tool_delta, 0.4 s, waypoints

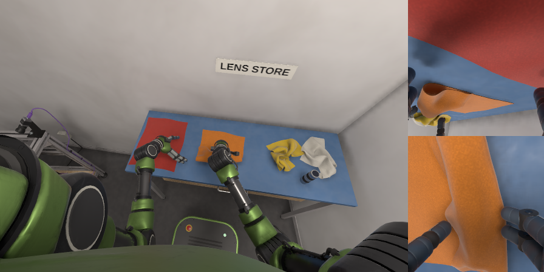R 81 822 375, 3 98 21, -15 21 -97, 55, tips 0 -36 145, 12 35 146, -12 35 147. L -128 835 421, 62 76 19, -29 0 96, 126, tips 0 75 146, 12 -74 147, -12 -74 147. Base. Camera 1710, 0 86 51, 100 0 0

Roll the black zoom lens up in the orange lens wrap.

R500500521500500500499i500500500m500500500 L500500500t500499500i500501500m500500500 B501501500
